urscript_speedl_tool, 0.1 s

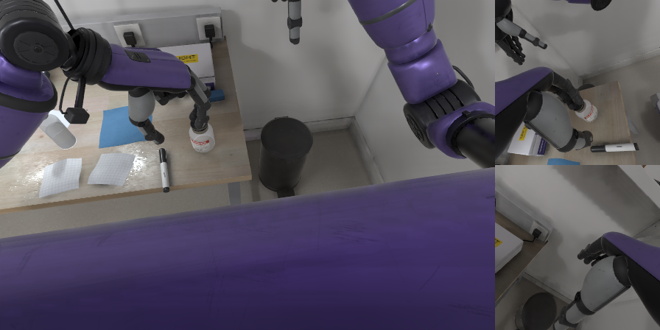R 108 436 750, 0 100 0, -15 0 99, 168, tips 26 -18 216, 37 182 218, 7 183 219, -22 184 213, -49 181 180. L -174 543 435, 1 100 0, -83 1 -56, 79, tips 26 -29 217, 41 -135 219, 11 -134 219, -17 -71 116, -38 -69 104. Camera 664, 0 86 51, 100 0 0

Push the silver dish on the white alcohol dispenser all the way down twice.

speedl(in_tool([0.000, 0.000, 0.000, 0.00, 0.00, 0.00]), a=5) # right
rq_move(0) # right
set_thumb([0.000, 0.000, 0.000]) # right
set_index([0.000, 0.000, 0.000]) # right
set_middle([0.000, 0.000, 0.000]) # right
set_ring([0.000, 0.000, 0.000]) # right
set_little([0.000, 0.000, 0.000]) # right
speedl(in_tool([-0.007, -0.001, -0.040, 0.00, 0.00, 0.00]), a=5) # left
rq_move(134) # left
set_thumb([0.000, 0.000, 0.000]) # left
set_index([0.000, 0.000, 0.000]) # left
set_middle([0.000, 0.000, 0.000]) # left
set_ring([0.000, 0.000, 0.000]) # left
set_little([0.000, 0.000, 0.000]) # left
